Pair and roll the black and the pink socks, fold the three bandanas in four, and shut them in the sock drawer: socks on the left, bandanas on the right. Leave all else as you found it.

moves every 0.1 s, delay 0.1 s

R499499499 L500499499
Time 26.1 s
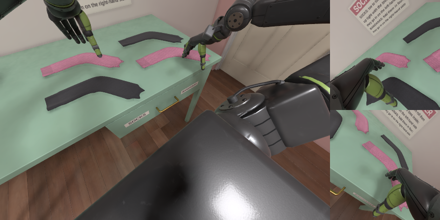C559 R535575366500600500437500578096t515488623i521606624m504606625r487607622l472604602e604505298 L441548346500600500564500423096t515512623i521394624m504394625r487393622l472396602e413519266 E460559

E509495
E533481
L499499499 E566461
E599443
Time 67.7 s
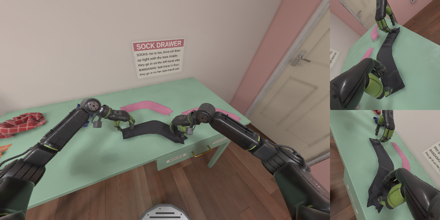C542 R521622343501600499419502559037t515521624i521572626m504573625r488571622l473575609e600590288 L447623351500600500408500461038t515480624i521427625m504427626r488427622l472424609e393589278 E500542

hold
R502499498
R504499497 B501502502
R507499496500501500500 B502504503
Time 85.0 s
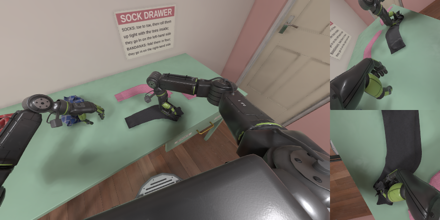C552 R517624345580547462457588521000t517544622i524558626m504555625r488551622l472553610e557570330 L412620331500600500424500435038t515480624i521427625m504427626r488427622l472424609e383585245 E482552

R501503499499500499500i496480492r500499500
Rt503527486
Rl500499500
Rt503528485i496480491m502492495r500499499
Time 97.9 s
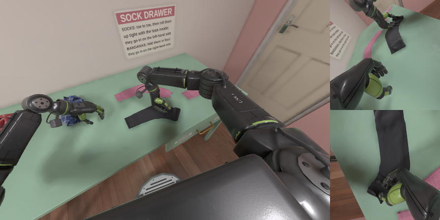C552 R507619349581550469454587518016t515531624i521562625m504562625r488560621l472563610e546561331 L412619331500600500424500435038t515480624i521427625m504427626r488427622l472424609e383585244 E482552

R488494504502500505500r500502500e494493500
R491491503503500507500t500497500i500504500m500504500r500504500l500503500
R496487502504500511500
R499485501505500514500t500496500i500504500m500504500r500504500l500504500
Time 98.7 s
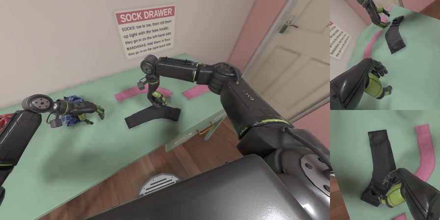C552 R499611352563574476431567527029t515525624i521569625m504569625r488569622l473571610e556557332 L412620331500600500424500435038t515480624i521427625m504427626r488427622l472424609e383585244 E482552

R501496499501500503500
hold
hold
R501499499
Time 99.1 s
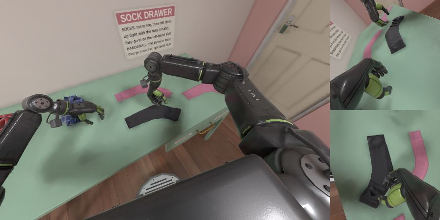C552 R499609352558578478427562529031t515524624i521570625m504570625r488571622l472572610e560556332 L412620331500600500424500435038t515480624i521427625m504427626r488427622l472424609e383585244 E482552

hold
hold
R502499499
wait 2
R502499499500500501500
R504499498501500503500
R507499497502499506500t500502500r500499500l500499500
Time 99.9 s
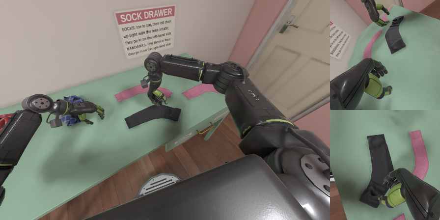C552 R499609352558579477427562529031t515524624i521570625m504570625r488571622l472572610e561556332 L412620331500600500424500435038t515480624i521427625m504427626r488427622l472424609e383585244 E482552

R512498495503499510500t500501500i500499500m500499500
R517498493505499514500i500501500m500501500r500498500
R519498493505499515500t500505499i500498500m500499500
R519498493505499515500t500501500i500498500m500498500r500498500l500499500
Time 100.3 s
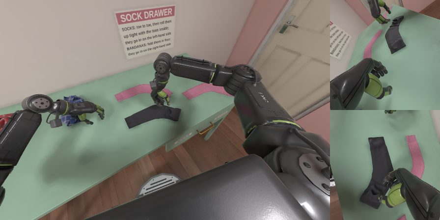C552 R503609351546587483418549530030t515525624i521570625m504570625r488570622l472571610e573558330 L412620331500600500424500435038t515480624i521427625m504427626r488427622l472424609e384585244 E482552

R518499492505498516500t500506499i500497500m500499500
R517499492505498516500t500499500i500498500m500497500l500498500
R518499493505499515500t500504499i500498500m500499500r500499500
R518500493505499515500t500498500m500498500
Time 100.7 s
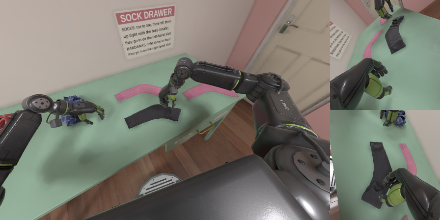C552 R510609348525597491409526531024t515529624i521567625m504568625r488568622l472570610e592561321 L412620331500600500424500435038t515480624i521427625m504427626r488427622l472424609e383585244 E482552

R517503493504499515500t500503500i500498500m499500500
R517507493504499515500t501508499i500496499m500499500
R517514493505499516500t500497501i500501500m500501500
R516520494505500515500t500496501i500501500m500499500
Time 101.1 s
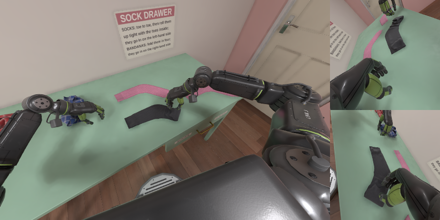C552 R517611346502600499405502531020t515531624i521565625m504567625r488567622l472569610e607562309 L412620331500600500424500435038t515480624i521427625m504427626r488427622l472424609e383585245 E482552

R512524496503501511500
R506526498502500507500
R502522499
R500515499
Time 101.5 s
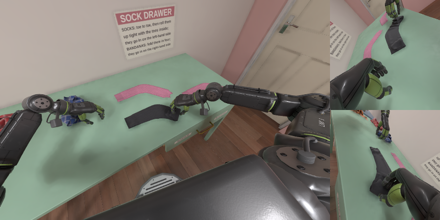C552 R521621345485599505406484530023t515528624i521566625m504566625r488567622l472569610e615563300 L412620331500600500424500435038t515480624i521427625m504427626r488427622l472424609e383585245 E482552

R499507499
hold
hold
hold
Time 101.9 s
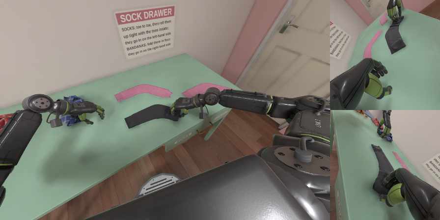C552 R521626344485599505406484530023t515528624i521566625m504566625r488567622l472569610e615565300 L412620331500600500424500435038t515480624i521427625m504427626r488427622l472424609e383585245 E482552

hold
Rm500500501
R499498499
hold
Rm501501500
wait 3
R500500499m499500500
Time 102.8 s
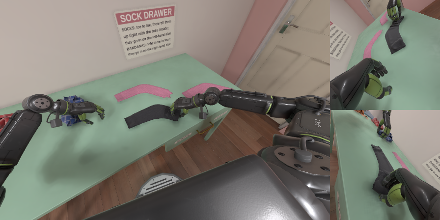C552 R521626344485599505406484530024t515527624i521566625m505566625r488567622l472569610e615565300 L412620331500600500424500435038t515480624i521427625m504427626r488427622l472424609e383585245 E482552

R500501499
R499502500
hold
R500501499
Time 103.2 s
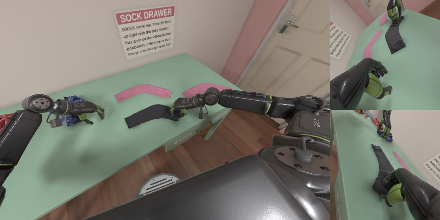C552 R520626345485599505406484530024t515527624i521566625m504566625r488567622l472569610e614565300 L412620331500600500424500435038t515480624i521427625m504427626r488427622l472424609e383585245 E482552

R500502499
Ri500501501
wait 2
Rt500504499i500498499m500499500r500493500l500493500
R499501499t501511497i500495498m500498499
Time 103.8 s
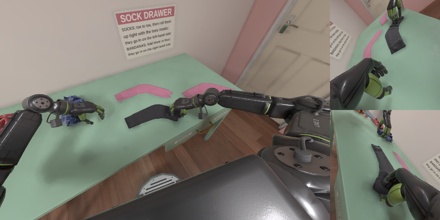C552 R520627345485599505406484530023t515527624i521565626m504566625r488567622l472569610e614565301 L412620331500600500424500435038t515480624i521427625m504427626r488427622l472424609e383585245 E482552

Rt502519494i500491497m500495498
R499501500t503526490i500487496m501494498
Rt503524489i499487495m501493498
R500501499t502518492i499488496r500499500l500499500
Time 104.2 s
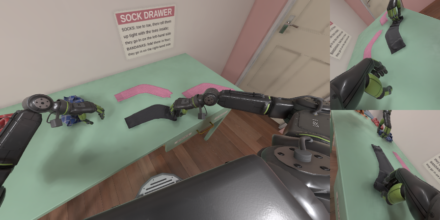C552 R520627345484599505406484530006t516540621i521560624m504563624r488560622l472562610e614566301 L412620331500600500424500435038t515480624i521427625m504427626r488427622l472424609e383585245 E482552

R500501499t502517492i499487495m500494498l500498500
R499502500i500486495m500494498r500498500
R499501500t503518491i500485495m500493498r500497500l501498500
R499501499
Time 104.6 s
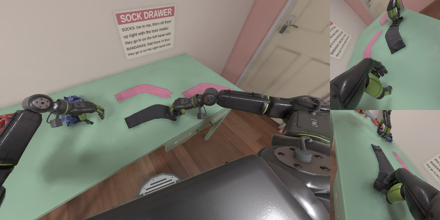C552 R519627345484599505406484530000t516545620i521560624m504560623r488559621l472560610e613566301 L412620331500600500424500435038t515480624i521427625m504427626r488427622l472424609e383585245 E482552

Ri499485495m500493498l500498500
R499502499t502519490i499484494m500493498r500498500
R499501499t502520490l500498500
Ri499484494m500493498
Rr500499500
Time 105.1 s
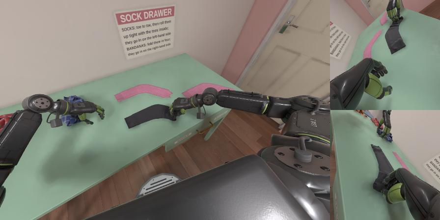C552 R519627345484599505406484530000t517545620i522559625m504559624r488556622l472558610e613566302 L412620331500600500424500435038t515480624i521427625m504427626r488427622l472424609e383585245 E482552

Rt502521490i498483494r500498500l500499500
Rm500492497
Ri498483493l500499500
Rt503523489i498482493r500498500l500498500
R499501500499500499500m501492497
R498498500498500496500t503523488
R496493500497500492500i500480492m501491497
R493487501496500487500r500499500l500499500
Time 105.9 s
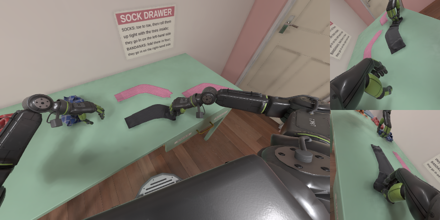C552 R518626345487599504406486530000t516545621i519560626m504557624r488554622l472555610e612566303 L412620331500600500424500435038t515480624i521427625m504427626r488427622l472424609e383585245 E482552

R490484502496499484500t503523488
R489485502496498484500t503524488r500499500
R489487502496498484500
R489488503496498484500t503524487i499480492r500499500l500499500
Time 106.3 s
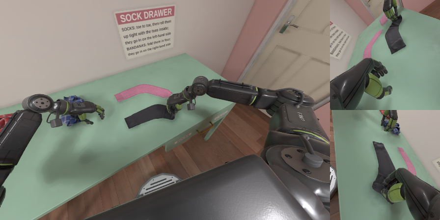C552 R515621346508600497405508529000t516545622i520559626m504557625r488553622l472554610e604566312 L412620331500600500424500435038t515480624i521427625m504427626r488427622l472424609e383585245 E482552

R488489503496498484500t503525487m500491496
R487490502496498484500i500479492
R487491502496497484500
R488494502496497484500m501491496r500499500
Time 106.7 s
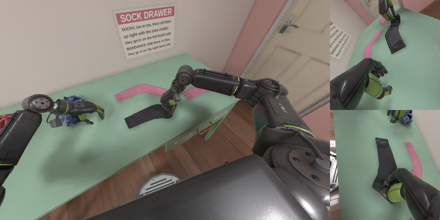C552 R511616347532594491409533525000t515545622i517559626m503556625r488552622l472553610e589564322 L412620331500600500424500435038t515480624i521427625m504427626r488427622l472424609e383585244 E482552

R491496501497497488500i501478491l500499500
R496498500499499494500
Rm501491496
R501499499t504526486r500499500
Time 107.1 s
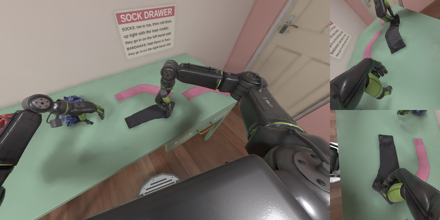C552 R508615348548587488415549520000t515545622i518559626m503555625r488551622l472552610e577562328 L412620331500600500424500435038t515480624i521427625m504427626r488427622l472424609e384585244 E482552

hold
hold
R495498500499498494500
R490497500498496487500
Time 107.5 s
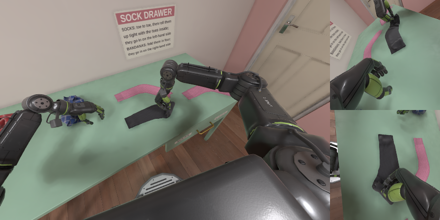C552 R508614348548587488415549520000t515545622i518559626m503555625r488550622l472552610e577562328 L412620331500600500424500435038t515480624i521427625m504427626r488427622l472424609e383585244 E482552

R487499501498496484500
R488501501498496484500
R487506501497496484500
R486510501498496485500
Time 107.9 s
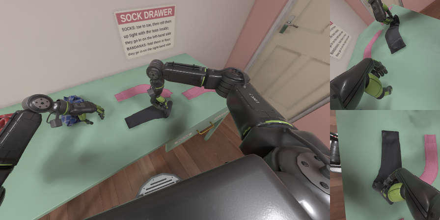C552 R504614348566574488427567513000t515545622i518559626m503555625r488550622l472552610e561560331 L412620331500600500424500435038t515480624i521427625m504427626r488427622l472424609e384585244 E482552

R486513500499495485500
R487514500499495485500
R490512500499496489500
R494507500499497493500
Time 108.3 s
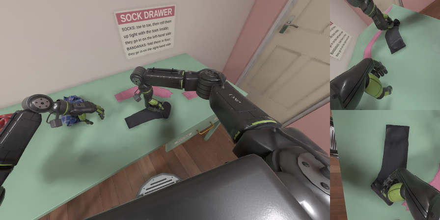C552 R498619349582556491444583507000t515545622i518559626m503555625r488550622l472552610e542562331 L412620331500600500424500435038t515480624i521427625m504427626r488427622l472424609e383585244 E482552

R499503500
hold
R502499499501500500500
R501499499
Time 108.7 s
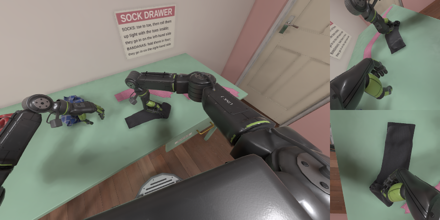C552 R496621350586550492450586504000t515545622i518559626m503555625r488550622l472552610e536563329 L412620331500600500424500435038t515480624i521427625m504427626r488427622l472424609e384585244 E482552

hold
R499500499500497500500
R498500499500495500500
R498500499500495500500t502519491i502483493m501494497r500502500l500501500
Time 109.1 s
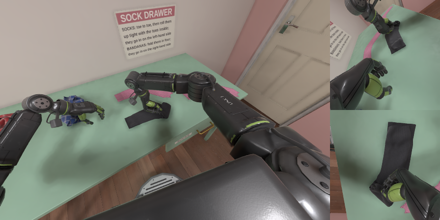C552 R496621350586550494450586504000t515545622i518559626m503555625r488550622l472552610e536563329 L412620331500600500424500435038t515480624i521427625m504427626r488427622l472424609e384585244 E482552

R499498499500495500500t501503498i503492497m501500499r500506500l500505500
R501497498t499492502i502499499m501503500r500507500l501506500
R502496499t498488502i501502499m500506500r500510500l500508500
R503495499t498488502i500504500m500506501r500507500
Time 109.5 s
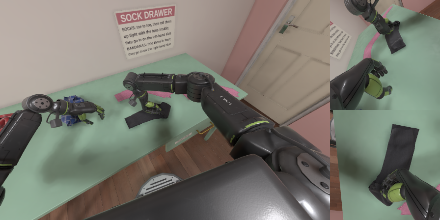C552 R495621350587550500450587500000t516542623i521557625m504556625r488555622l472556610e535563329 L412620331500600500424500435038t515480624i521427625m504427626r488427622l472424609e384585244 E482552

R502495499t499491501i500506500m500506500r500506500l500506500
R499495499t500496500i500503500m500503500l500505500
R494495499500500501500i500503500m500502500r500503500l500505500e493495499
R489496499500500503500e490494499
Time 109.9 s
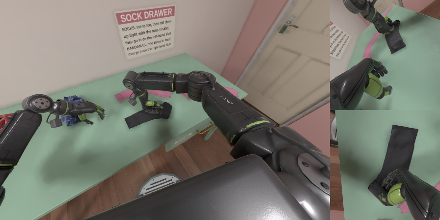C552 R495619349587550500450587501018t514530624i521563625m504563625r488563622l472563610e535562329 L412620331500600500424500435038t515480624i521427625m504427626r488427622l472424609e384585244 E482552

R487495500500500505500t500498500i500503500m500503500r500503500l500503500e491497499
R490491499500499509500
R495489499500498512500t500496500i500503500m500503500r500503500l500503500
R499487499499498514500m500502500
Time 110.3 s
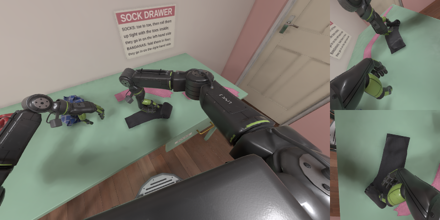C552 R490618350584555500445584500021t515529624i521565625m504565625r488565622l472567610e534560330 L412620331500600500424500435038t515480624i521427625m504427626r488427622l472424609e384585244 E482552

R501486499499497516500t501496500i500503500m500503500r500503500l500504500
R502485499499497516500
R502486499499498515500t500498500i500502500m500503500r500503500
R501489499500498511500
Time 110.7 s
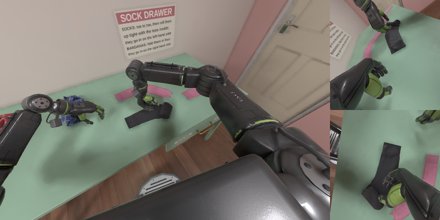C552 R488612349567574503426567497029t515525624i521568625m504568625r488569622l472571610e545558332 L412619331500600500424500435038t515480624i521427625m504427626r488427622l472424609e383585244 E482552

R501493499500499507500m500501500
R501496499500500504500
hold
hold
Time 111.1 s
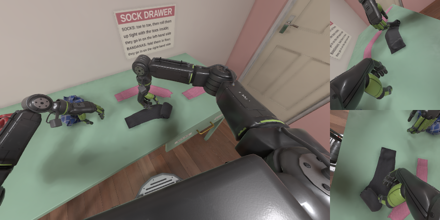C552 R488609349558581504419558495031t515524624i521569625m504570625r487571622l472572610e552559332 L412619331500600500424500435038t515480624i521427625m504427626r488427622l472424609e383585244 E482552

hold
hold
R502499499
R503500499
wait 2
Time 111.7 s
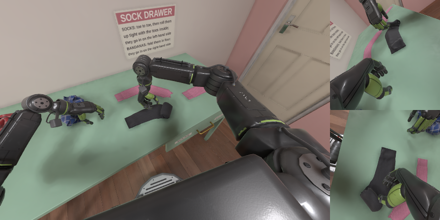C552 R488609349558582504418558495031t515524624i521569625m504570625r487571622l472572610e552559332 L412619331500600500424500435038t515480624i521427625m504427626r488427622l472424609e383585244 E482552

hold
R503498500500501503500
R506498501500502506500t500501500r500499500
R510498501500504509500t500500501m500499500
R513498501500506513500t500501500m500499500
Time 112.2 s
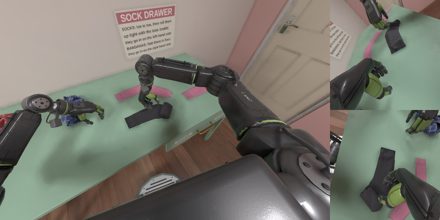C552 R489609350554584503416554496031t515524624i521569625m504570625r487571622l472572610e555559332 L412619331500600500424500435038t515480624i521427625m504427626r488427622l472424609e384585244 E482552

R515499501501506514500
R515498502501507514500i500499500e535505493
R514498502501507515500
R514498501501506515500i500501500r500499500l500499500
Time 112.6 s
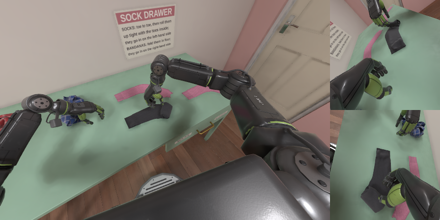C552 R494609350537593500407536505029t515525624i521569625m504569625r488570622l472572610e570562330 L412619331500600500424500435038t515480624i521427625m504427626r488427622l472424609e383585244 E482552

R514499501500506514500i500500501m500499500
R514499501500507514500i500501500m500501500
R514500501501507514500t500505499i500498500m500499500
R513501501501506515500t500501500i500499500
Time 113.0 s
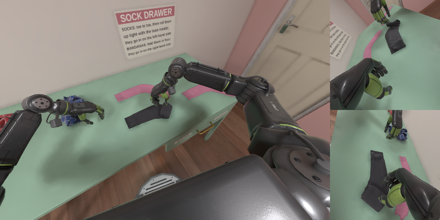C552 R499609351515599499402515515029t515525624i521569626m504569625r488569622l472571610e585566324 L412620331500600500424500435038t515480624i521427625m504427626r488427622l472424609e383585244 E482552

R514504500501504515500t500499500i500499500
R516508498502503515500
R516512496503502515500
R514516496503501514500
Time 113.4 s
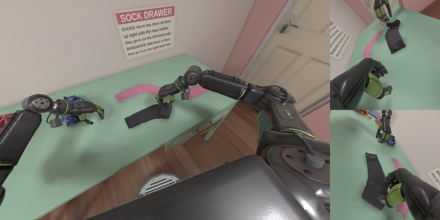C552 R504611351493600501403492522028t515526624i521568625m504568625r488569622l472571610e599569314 L412620331500600500424500435038t515480624i521427625m504427626r488427622l472424609e383585244 E482552

R509522497502500510500
R504525499
R501522500
R500514499
